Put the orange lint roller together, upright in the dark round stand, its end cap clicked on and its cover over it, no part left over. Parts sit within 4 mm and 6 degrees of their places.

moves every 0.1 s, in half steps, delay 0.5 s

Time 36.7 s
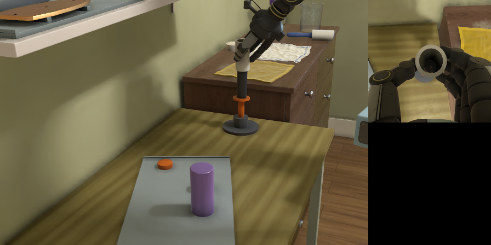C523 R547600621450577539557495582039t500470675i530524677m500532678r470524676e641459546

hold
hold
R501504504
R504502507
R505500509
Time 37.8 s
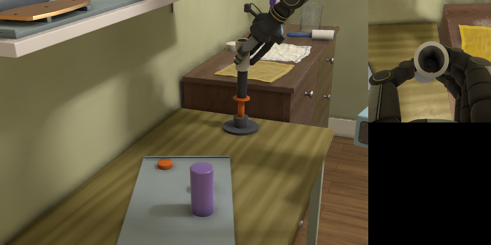C523 R548602622450578539557495582039t500469675i530524677m500532678r470524676e639460548

R500506503
hold
hold
R503502503
R503500503i500498499m500488497
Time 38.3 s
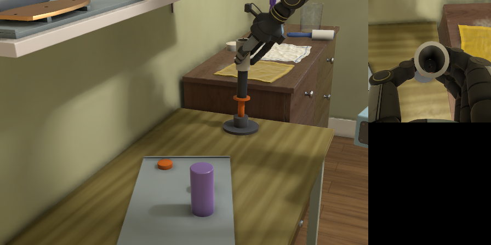C523 R548603622450577539557496582039t500469675i530524677m500532678r470524676e639460548

R501498501
R500496503
hold
hold
hold
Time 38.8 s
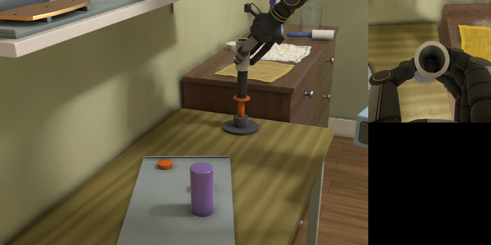C523 R548602622450578539557495582039t500469676i530523677m500532678r470523676e639460548

hold
hold
hold
hold
hold
hold
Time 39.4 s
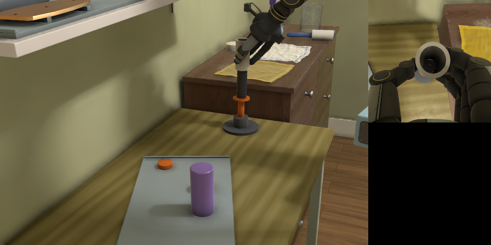C523 R548602622450578539557496582039t500469676i530523676m500532678r470523676e639460548

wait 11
Rt500508498i500501500m500491498
Rt500507498m500492498r500501500
Rt500506499r500501501
R500502503t500505499r500502501
R500504503
R501504501t500505499i500501500m500491498
Rr500501500
Rt500505499
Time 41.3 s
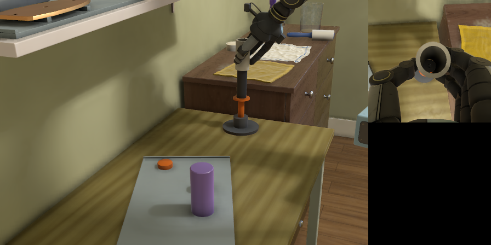C523 R548602622450578539557496582040t500469676i530524677m500532678r470524676e639460548

Ri500501501m500492498
Rt500507498i500500501m500491498
R499502499t500513496i500496499m500487497r500496499
R499508496t500520494i500492498m500484496r500493498
R496514493m500483495r500493498
